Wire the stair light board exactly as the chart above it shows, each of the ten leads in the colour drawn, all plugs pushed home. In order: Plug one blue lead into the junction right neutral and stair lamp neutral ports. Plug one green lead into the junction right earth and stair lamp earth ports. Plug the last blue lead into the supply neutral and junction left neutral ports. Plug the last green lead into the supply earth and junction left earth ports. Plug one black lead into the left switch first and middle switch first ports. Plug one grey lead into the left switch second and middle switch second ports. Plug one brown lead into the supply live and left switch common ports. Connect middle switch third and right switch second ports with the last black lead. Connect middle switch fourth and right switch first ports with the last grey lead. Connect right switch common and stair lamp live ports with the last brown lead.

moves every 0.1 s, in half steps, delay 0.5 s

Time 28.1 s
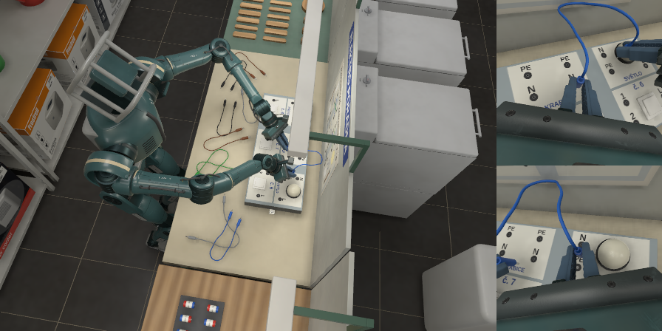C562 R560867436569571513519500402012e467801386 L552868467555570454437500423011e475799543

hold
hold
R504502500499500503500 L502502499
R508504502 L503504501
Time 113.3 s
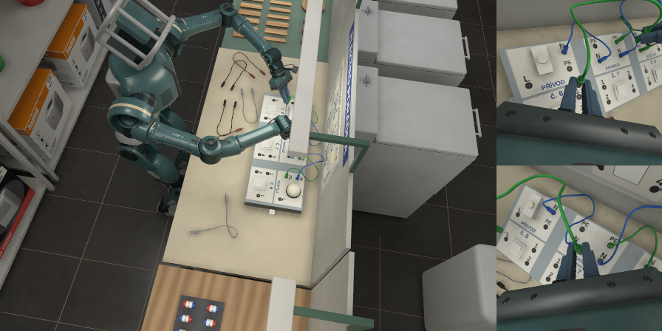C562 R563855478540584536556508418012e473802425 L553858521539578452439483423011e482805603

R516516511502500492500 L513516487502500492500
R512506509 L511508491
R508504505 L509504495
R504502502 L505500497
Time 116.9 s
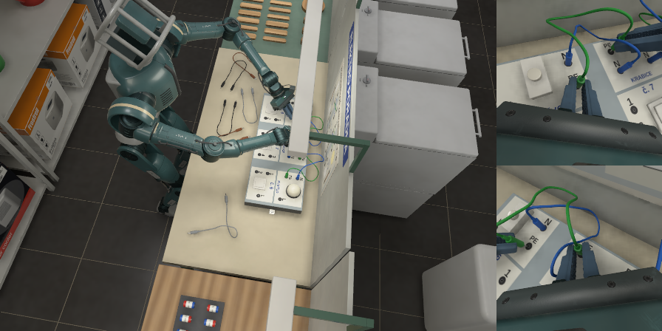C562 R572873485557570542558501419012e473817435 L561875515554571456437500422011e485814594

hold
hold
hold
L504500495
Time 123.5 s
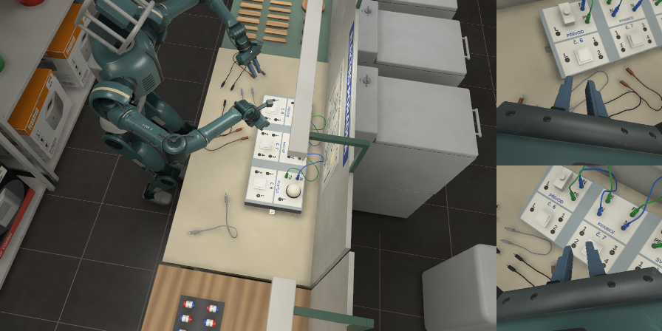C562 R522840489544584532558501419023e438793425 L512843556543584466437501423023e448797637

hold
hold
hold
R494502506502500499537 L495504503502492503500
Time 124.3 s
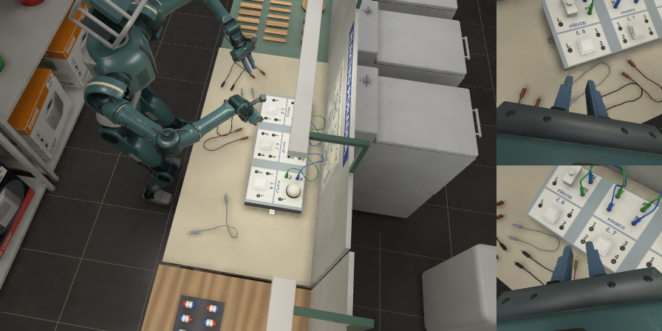C562 R520840490543584533558501419023e436793426 L511844557542584466437501423023e447797639

R452512553506496491500 L460526520509440530500
R450512556508496490500 L458520519508436535500
R453512557508498490500 L459516521502436538500
R454512554506498491500 L460510520499438540500e515492482
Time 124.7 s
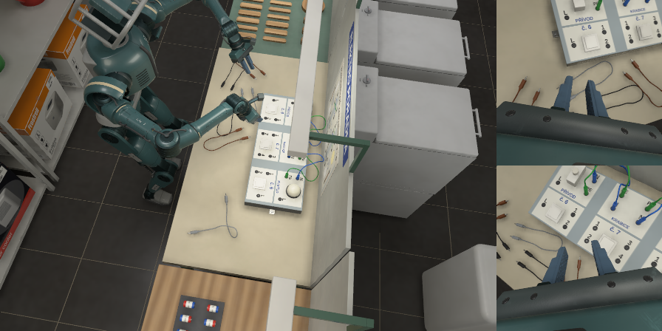C562 R517841494545582534559501419049e435793425 L508846559542588476451500413023e448797637

R454512554506496491500 L462510519494440544500
R455512553506496491500 L464514517489442544500
R456512550506496491500e507518512 L463520520485444544500
R456512550506498491500 L463526520478446544500
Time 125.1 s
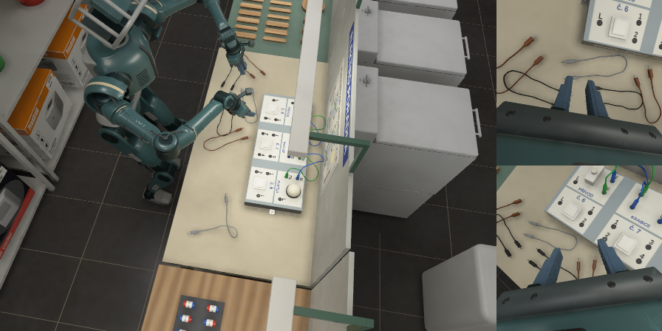C562 R506844507551576540560501420060e434796424 L498851564524597500499500400023e453797632

R456512550507498493500 L465534519473446540500
R458510549507498493500 L467546518469446538500
R460510546505496492500 L468554517465446535500
R462510545505496492500 L469562519462450533500
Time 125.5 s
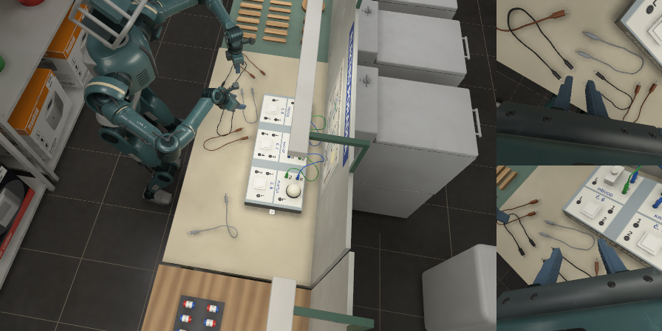C562 R497846517555571544562500422060e435800425 L491854567496600499537500407023e453798632

R465510543506498494500e509528523 L473566517463454527500
R471508534506498494500e507522519 L478568514468462520500
R478506525504498495500 L483566510475472513500
R485504514 L490558506485482507500
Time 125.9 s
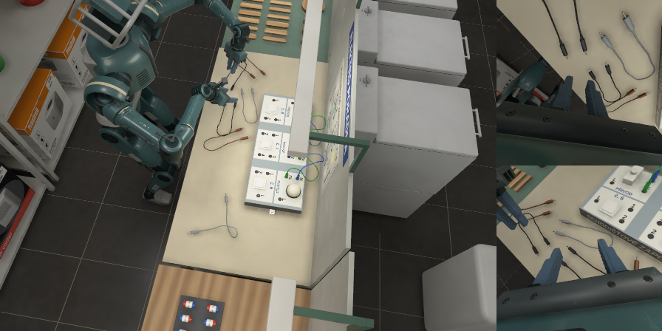C562 R487849529558565548564500423060e437807429 L482864572471590467575500434023e444805641

R493502507 L495548503492490502500
L498534501
L498522501
L499510498
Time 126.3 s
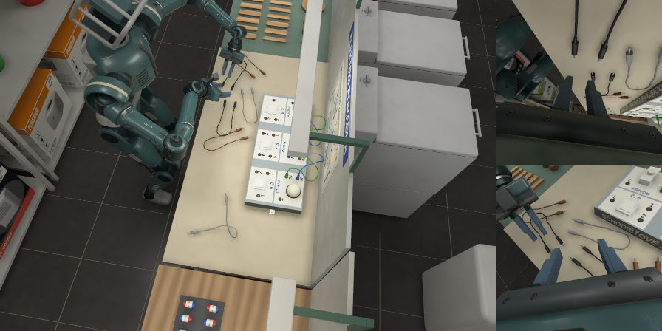C562 R480851536560561552565500424060e439812433 L477878574472573438591500459023e434812647

R500500500
L500500500
hold
L503498501
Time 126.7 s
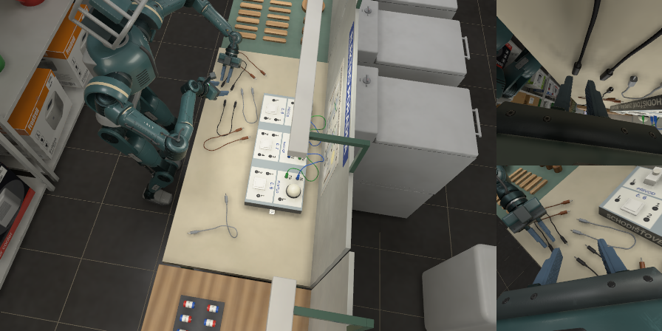C562 R479851537560561552565500424060e439813434 L476885575474571434593500463023e433815647

L510496496
L520494490
L532494483498498501500
L541496479
L538500481500498500500
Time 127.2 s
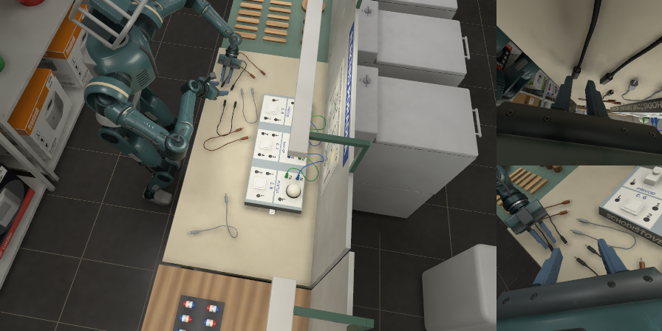C562 R479851537560561552565500424060e439813434 L476886575474571435593500463023e433815647

L527502486
L512502493500498500500
hold
hold
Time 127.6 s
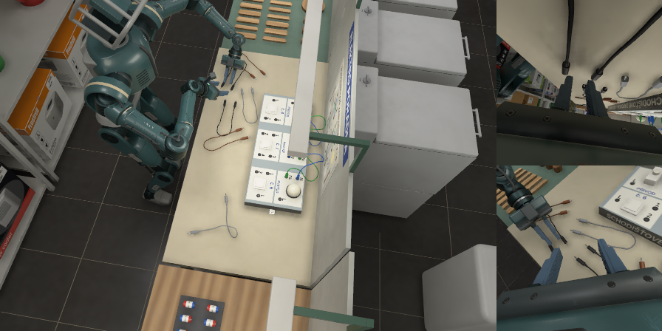C562 R479851537560561552565500424060e439813434 L482885572474570434593500464023e438817643

L500502500
L501504502
L501508502501500497500
L500510500
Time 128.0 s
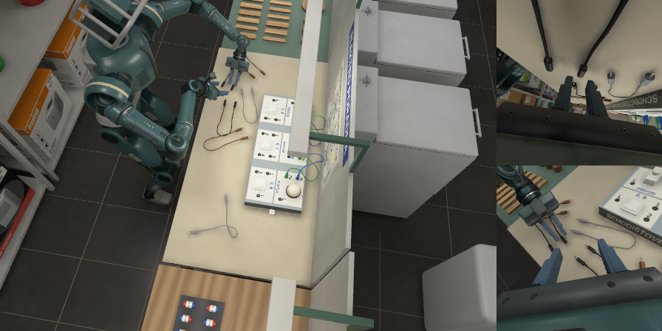C562 R479851537560561552565500424060e439813434 L486885570475570434593500465023e440818641

L500510500
L500510500
L500510500
L500510500
L500510500
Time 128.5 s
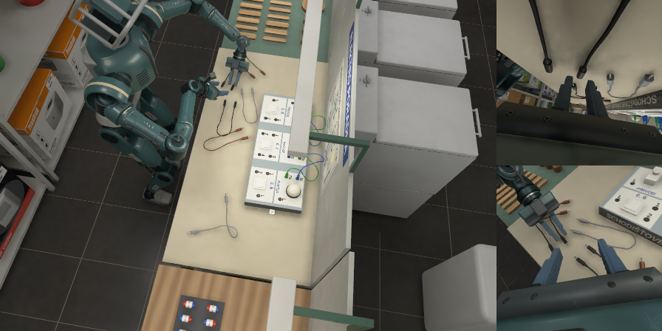C562 R479851537560561552565500424060e439813434 L486887570475571434594499465023e440818641

L500510500
L500510500
L500510500
L500500500
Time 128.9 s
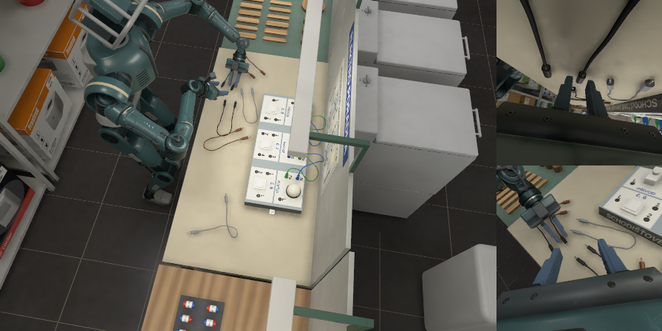C562 R479851537560561552565500424060e439813434 L486889570475571434593499465023e440819640

hold
hold
hold
hold
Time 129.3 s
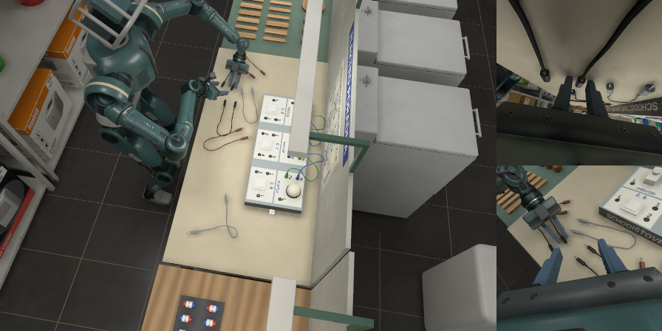C562 R479851537560561552565500424060e439813434 L486890570475571434593499464023e440820640

hold
hold
L503498501500498500477
hold
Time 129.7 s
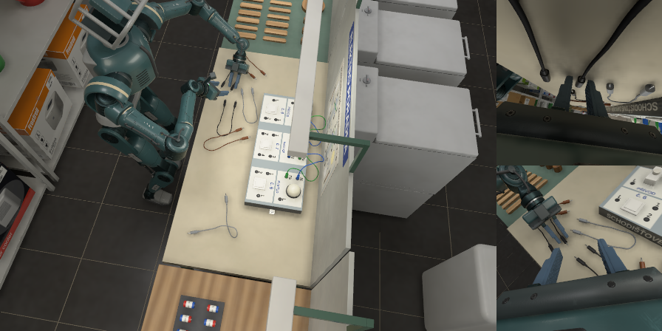C562 R479851537560561552565500424060e439813434 L486890570475571434593499464023e440820640

L500500500500500500500
hold
L500498500
L500490500
L500480500
L496462500506506499500
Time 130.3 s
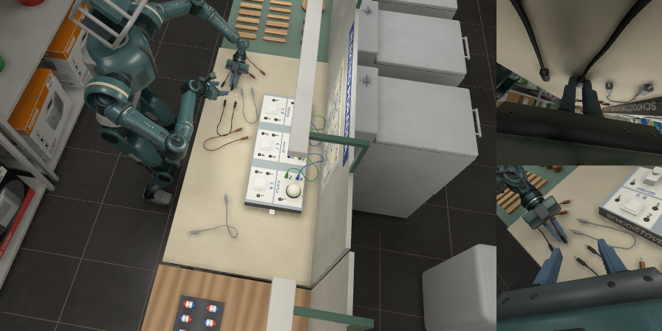C562 R479851537560561552565500424060e439813434 L486890570476571434594499465011e440819640

L493444500515514493500
L487428501525522487500
L482418504533530482500
L477412505543540474500
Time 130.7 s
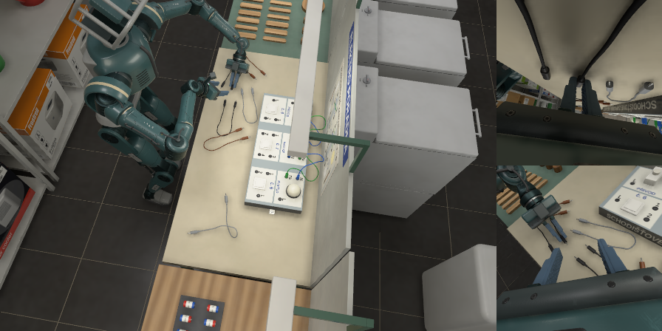C562 R479851537560561552565500424060e439813434 L486888570476571434594499465011e440818640

R499500503 L475410506547546469500
R497502507 L475406506545548463500
R495504510 L474406507542550458500
R491506515500498500500 L474404507536550455500
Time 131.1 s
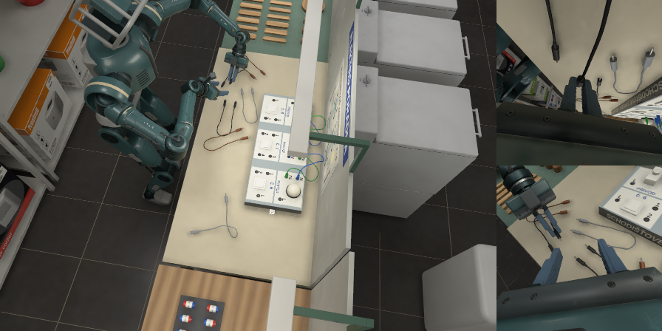C562 R479851537560561552565500424060e439813434 L484873571474583451587498451011e441810643

R486506520 L475402506532550452500
R483508527502496499500 L475400506526552451500
R478510532 L475398506522554451500e484454512
R476512538500496500500 L478398506516554453500e470456523
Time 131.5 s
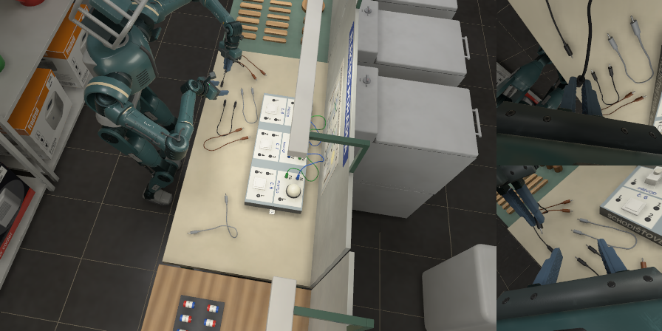C562 R478852539560561552565500424060e439814435 L478851572493600493559498420011e444799641

R474514542 L478400506510552454500
R476514538499496498500 L483410506504548460500
R478510532500496500500 L486418504501544467500
R482508528500496500500e507504524 L489428502499538475500
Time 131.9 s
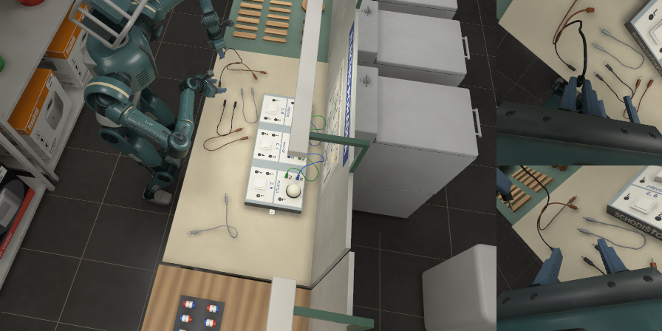C562 R475853544559560554567501426060e441817439 L474831573526596506528499404011e443789642

R487508524 L492434502497534480500
R489508521500498500500 L493440504497532483500
R488506519500498500500 L493442504495530484500
R489506516500498500500 L494448501494526487500
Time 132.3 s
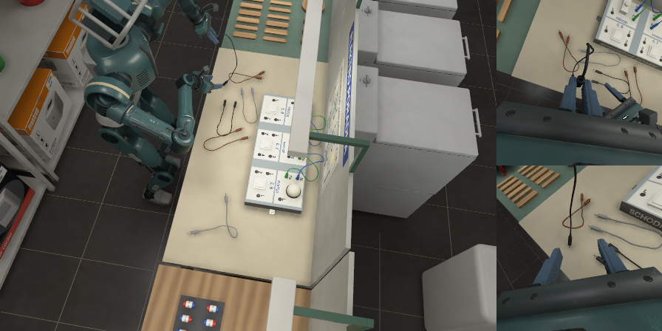C562 R469856553558560555569500428060e442820447 L470809575556583493487500401011e433784649

R491506515500498500500 L496458500495522489500
R493504511 L497470499496516490500
R495502508 L498480501497512495500
L498490501499506498500
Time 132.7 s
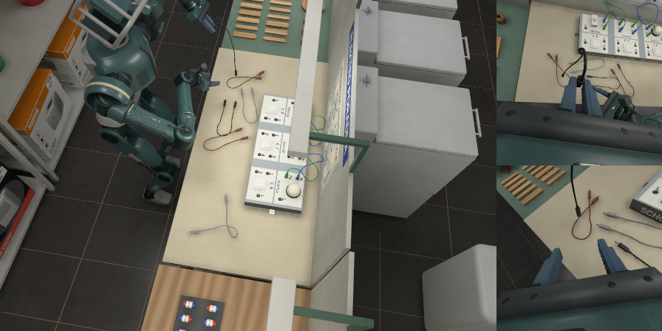C562 R467857557557560556570500429060e443822451 L469798575562576478467500406011e423786655

R500500500
hold
hold
hold
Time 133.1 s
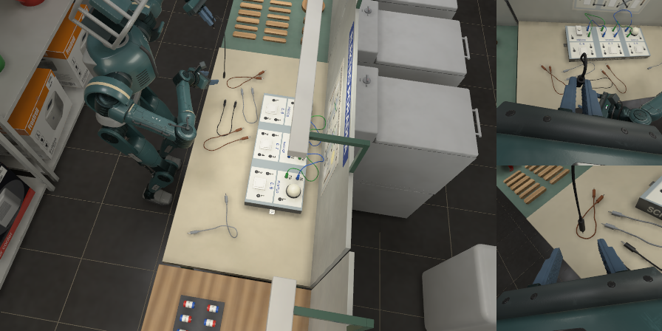C562 R466858560557560556571500429060e444823454 L468791575563571468455499411011e418787657

hold
hold
hold
hold
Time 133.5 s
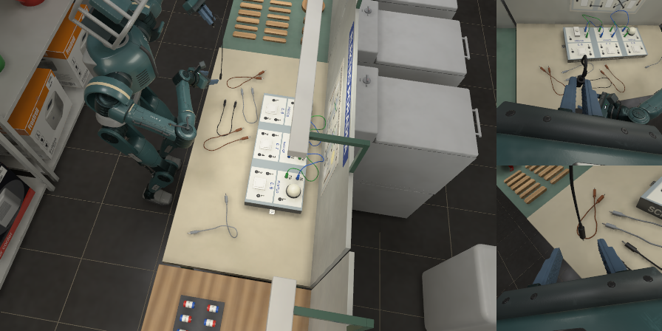C562 R465858560557560556571500429060e444823454 L468790575563571467454500411011e418787657

hold
hold
hold
hold
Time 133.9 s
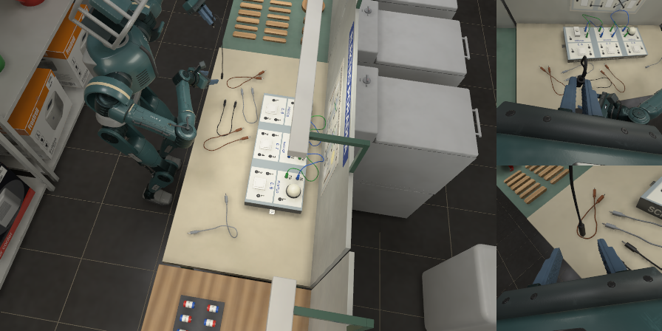C562 R466858560557560556571500429060e444823454 L468790575562571467454500411011e418787657

hold
hold
hold
hold
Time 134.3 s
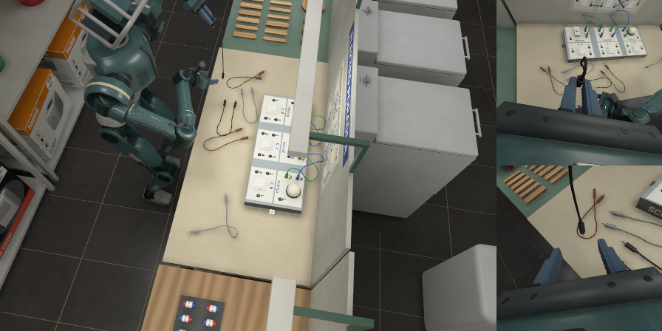C562 R466858560557560556571500429060e444823454 L468790575562571467454500411011e418787657

hold
hold
hold
hold
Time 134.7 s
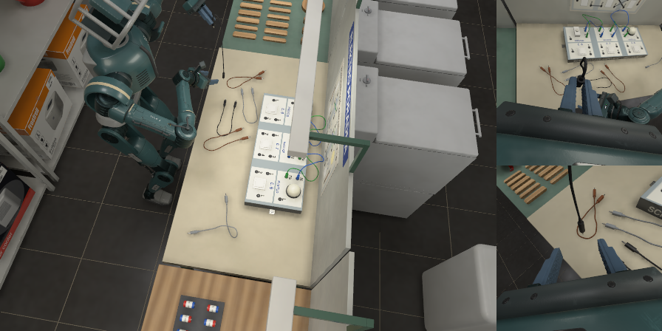C562 R466858560557560556571500429060e444823454 L468790575562571467454500411011e418787657

hold
hold
hold
hold
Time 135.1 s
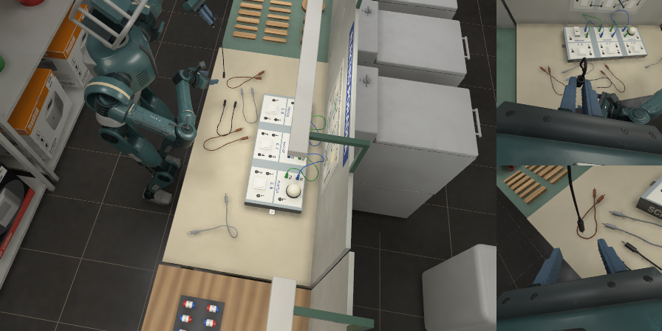C562 R466858560557560556571500429060e444823454 L468790575562571467454500411011e418787657

hold
hold
R505504504498498501500
R512508509496498505500
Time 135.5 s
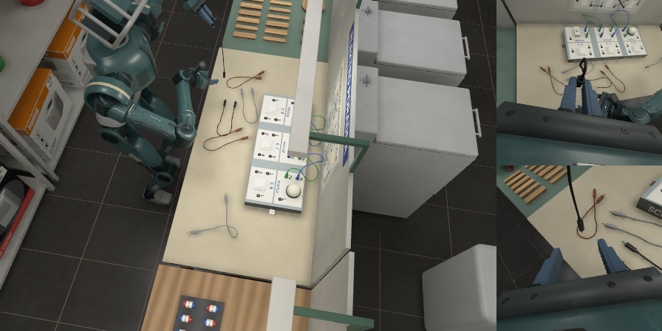C562 R466858560557560556571500429060e444823454 L468790575562571467454500411011e418787657

R522516517492500510500
R531522523490500511500
R535526526488500512500
R533524524488500512500
R526518519491500508500
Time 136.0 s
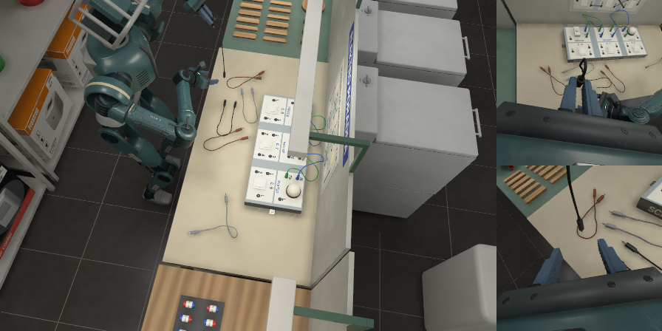C562 R466859560556561556571500430060e444822455 L468790575562571467454500411011e418787657

R516512511494500506500
R508504505
R501500502
R500500500
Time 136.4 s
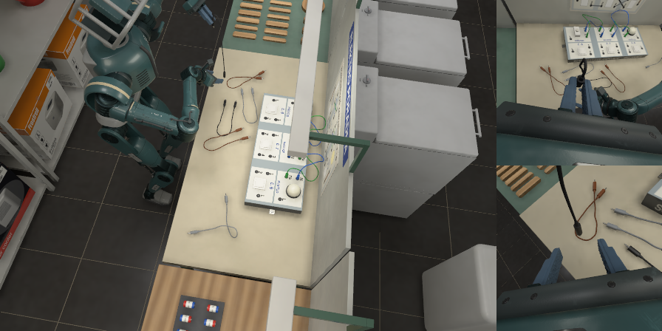C562 R473864565550570551571501430060e446820463 L468790575562571468454500411011e418787657

hold
R500500500500500500480
R505502504499500498500
R508504509e503494512
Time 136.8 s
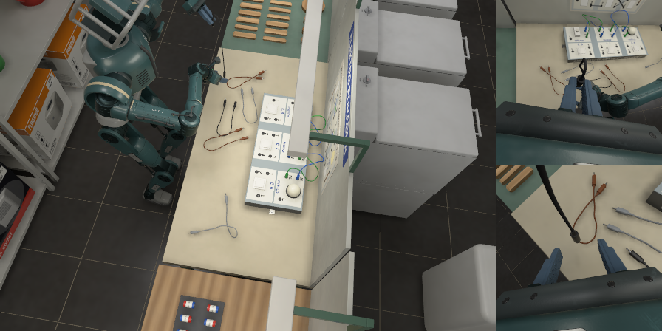C562 R476866568547573549571501430060e447819466 L468790575562571467454500411011e418787657

R515504517501500497500
R518504522
R514504519503500498500
R510502513
R506502506
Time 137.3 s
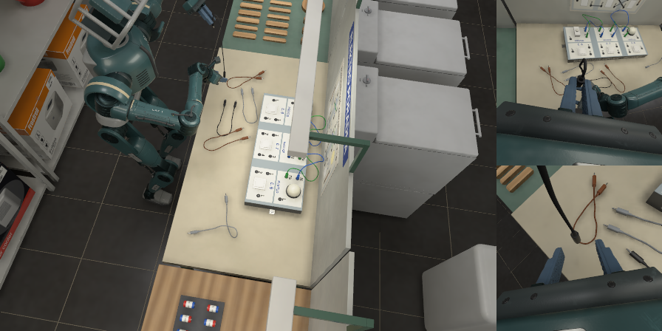C562 R477866568548573548571500430040e447818467 L468790575562571467454500411011e418787657

hold
R500500500
R500500500500500500460
hold
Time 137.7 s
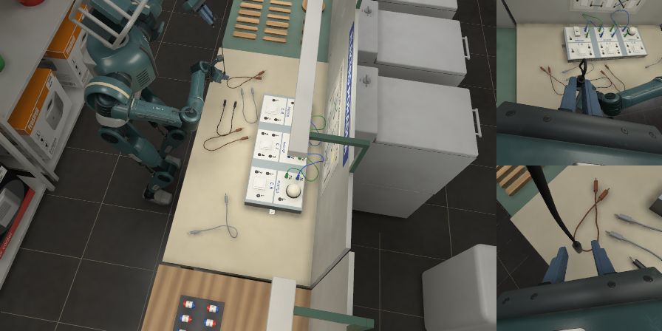C562 R480867572549572549571500430040e447819470 L468790575562571467454500411011e418787657

R500500500
hold
hold
hold
